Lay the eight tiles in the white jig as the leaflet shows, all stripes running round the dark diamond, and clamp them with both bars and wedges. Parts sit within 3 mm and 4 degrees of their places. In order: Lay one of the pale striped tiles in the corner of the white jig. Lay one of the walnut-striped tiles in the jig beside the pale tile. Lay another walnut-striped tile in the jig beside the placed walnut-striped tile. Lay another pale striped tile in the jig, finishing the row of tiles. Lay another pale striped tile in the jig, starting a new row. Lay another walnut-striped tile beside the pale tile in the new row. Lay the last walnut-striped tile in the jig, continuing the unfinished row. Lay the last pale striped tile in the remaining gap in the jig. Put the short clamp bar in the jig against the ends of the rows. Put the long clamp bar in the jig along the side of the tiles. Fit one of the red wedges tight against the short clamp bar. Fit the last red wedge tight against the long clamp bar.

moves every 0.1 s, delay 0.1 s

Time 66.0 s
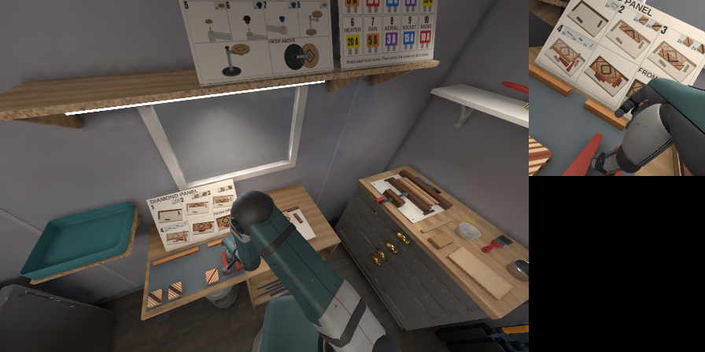C545 R450712334461592498458485590041t515508624i515586626m506543574e492581303

R457500471493496505500
R457500471493497505500i500501500
R457500470493497504500
R457500470493497504500t500499500
R457500471493498504500
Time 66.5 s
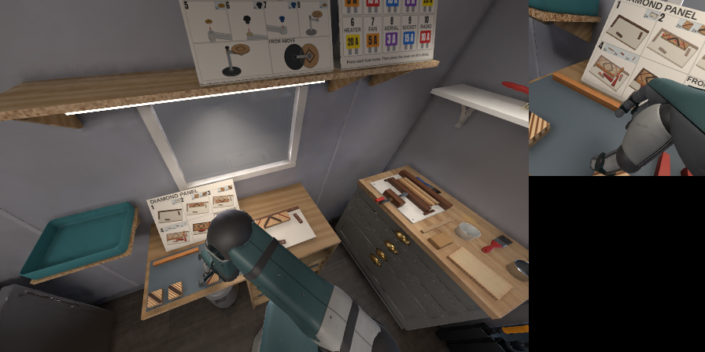C545 R428712320455588484454492588042t515507624i515586626m506543574e484583294

R458501471493498503500
R460505473493499503500
R465509476493499503500
R476512483495500502500
R487511491497501501500
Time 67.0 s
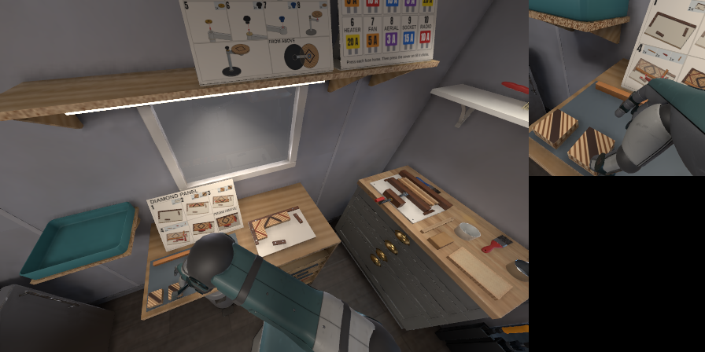C545 R406714305451582472451501587043t515507624i515586626m506543574e476589284

R495507496
hold
R501500500500500500500
hold
R500499500
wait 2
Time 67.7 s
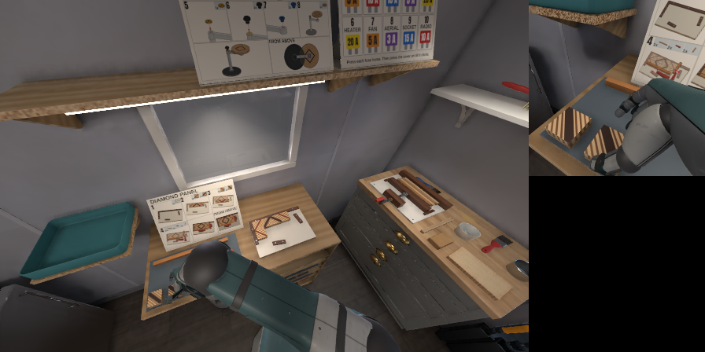C545 R402717302450581469452503588043t515507624i515586626m506543574e474593283

R500499500
hold
hold
hold
R500506500
R501513500i500501500
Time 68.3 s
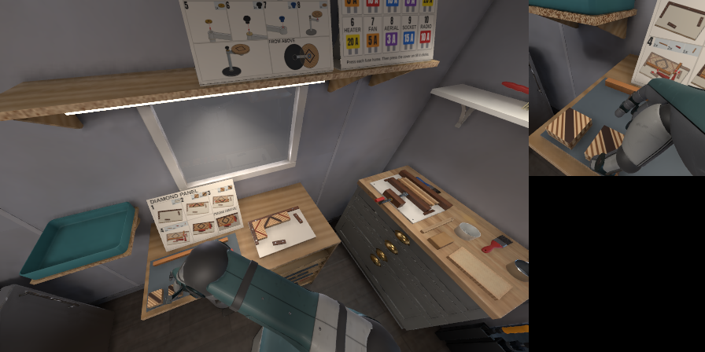C545 R402717302450581469452503588043t515507624i515586626m506543574e474593283

R501517500t500504500i500497500m500500499
R500519500m500500501
R500514500t500504500i500496500
R500507500t500504500i500496500m500500501
R501503500i500496500
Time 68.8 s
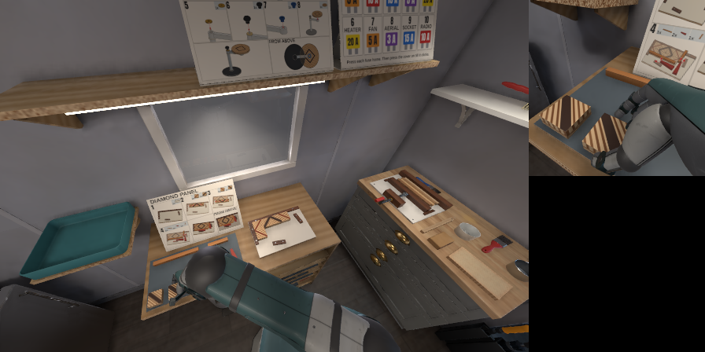C545 R402726302450581469452504588036t515511624i515582626m506543575e472601283

Rt500503500i500496500
Rt500499500i500499500
Rt500504500i500496500m500500499
Rt500509499i500491499m500500497
Rt501512499i501489499
Rm500500497
Rt500513498i501487498m500500497
Rm500500497
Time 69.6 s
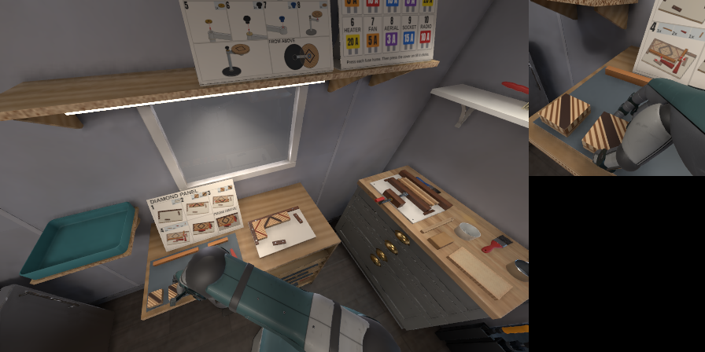C545 R402726302450581469452503588032t515514624i515579626m506544570e472601283

R500497500m500500497
R500493500t501513499m500500497
R502485501
R506475502501499499500m500500497
R514470508502500498500
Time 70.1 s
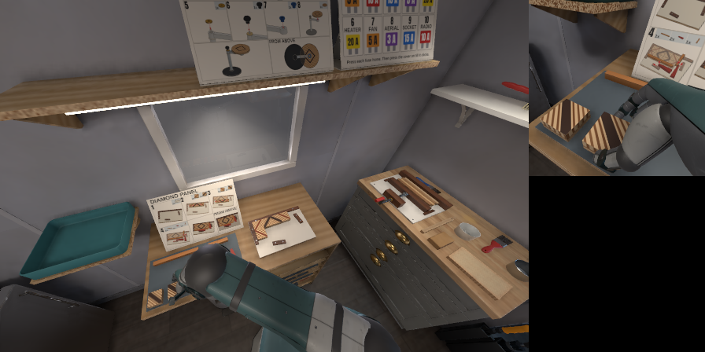C545 R404719302450581470451503587032t515513624i515579625m506544566e474595283

R526473515503501497500
R535481520503502496500m500501498
R542490524503504496500
R545496526502505496500
R546498528502505495500
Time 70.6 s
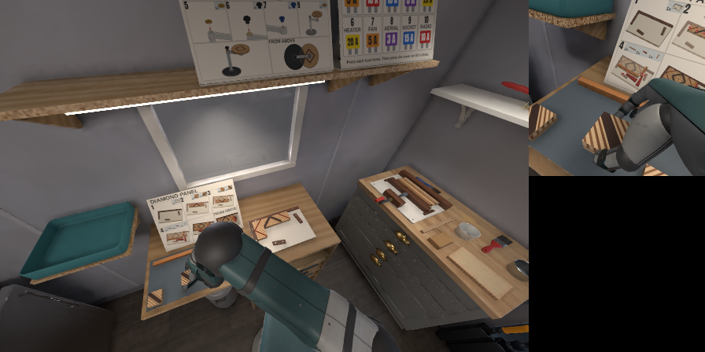C545 R423711314454586477457501590033t515513624i515579625m506545563e482582290

R546499528503505495500
R546498528503506496500
R547499528502507495500
R547498528502507495500
R547498528502507495500
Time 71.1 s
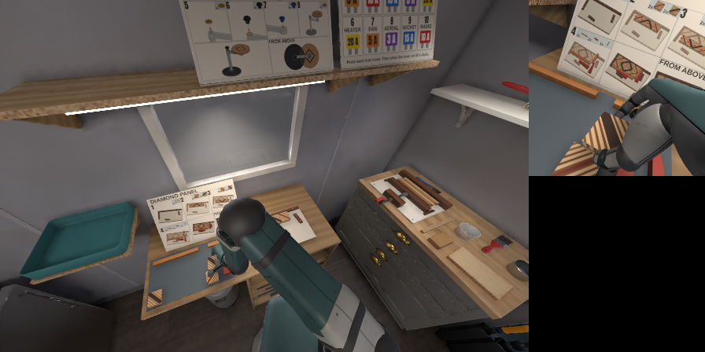C545 R449710329460590485467501595033t515513624i515579625m506545563e493577301

R547499529501507495500
R546499529501508495500
R547499528501508495500
R548499528501508495500
R548499529501508495500
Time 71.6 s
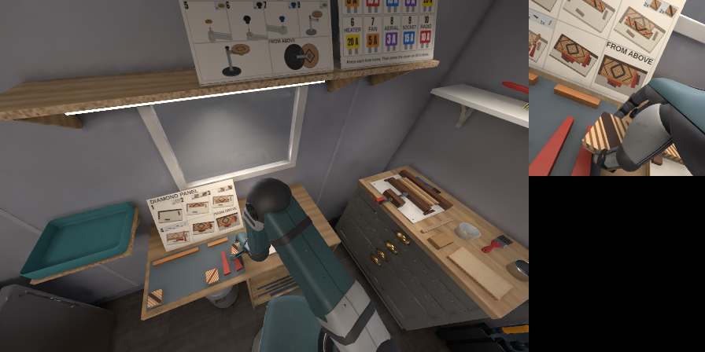C545 R474709345466594492482501598033t515513624i515579625m506545563e507574312

R547499529501508495500
R547498529500508495500
R548499529500508495500
R548499529500508495500
R547501528499507495500
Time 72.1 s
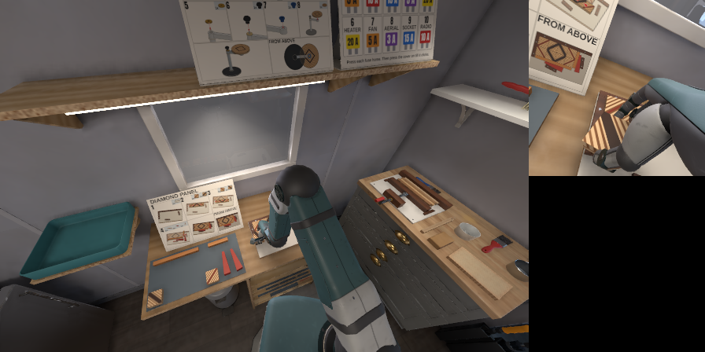C545 R499709360474596497497502600033t515513624i515579625m506545563e523572319

R544505526499507496500
R536509521500505497500
R524511514500503497500
R513509507
hold
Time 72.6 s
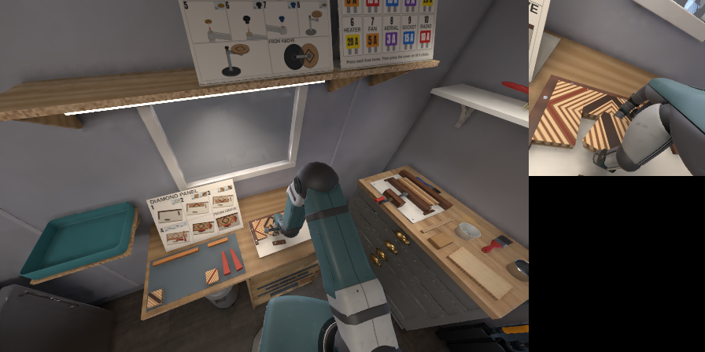C545 R515714370479598498505503600033t515514624i515579625m506545563e532576324

R502501500
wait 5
R501500500
hold
R500500500
hold
R500501500
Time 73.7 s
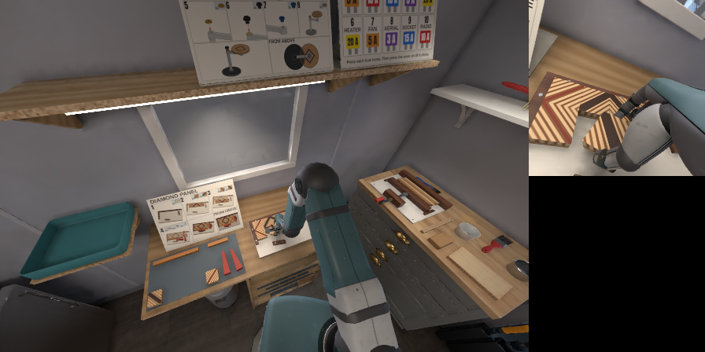C545 R515714370479598498505503600033t515513624i515579625m506545563e533576325

R499504501
R499508501
R499513501
R501516500500499499500
R504514499500499498500
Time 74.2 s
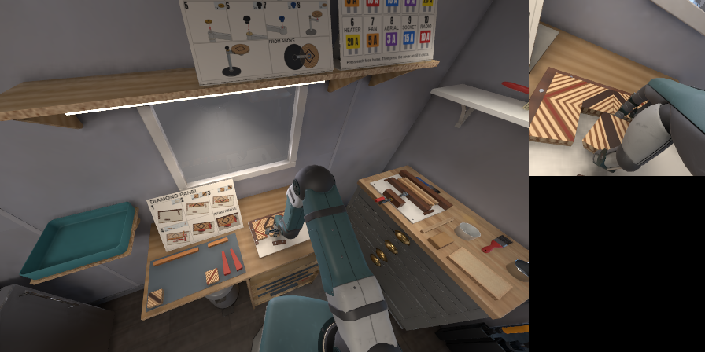C545 R515719370479598498504503600033t515514624i515579625m506545563e532579327

R506511499500498497500
R503507499500494495500
R498503499500489493500
R495501498501486491500
R494500498501485491500
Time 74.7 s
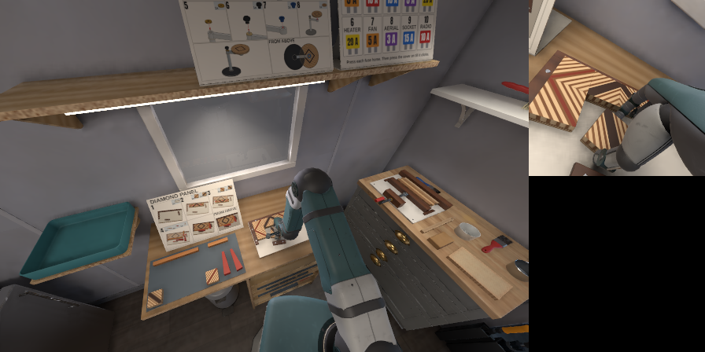C545 R516723370489599496492503600033t515513624i515579625m506545563e532583328

R493500498501485491500
R493500498502484491500
R492500497503484491500
R492500496503485492500
R492501496502489494500
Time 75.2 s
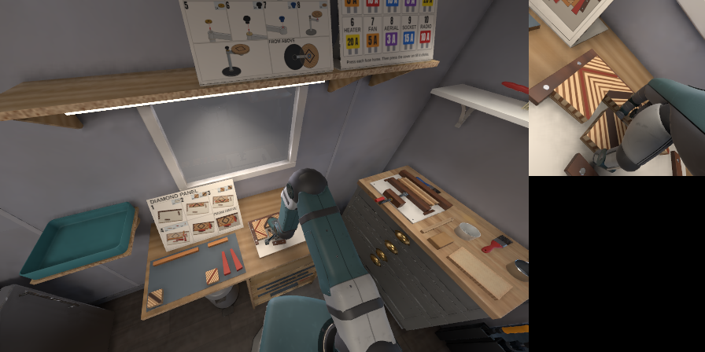C545 R513723369507600500464503593033t515514624i515579625m506545563e528583327

R493501497501492496500t501509499i501491499
R494500498t500503500i500497500
R496500498500499500500t500499500i500501500
R498500499t500497500i500503500
Rt500495500i500505500
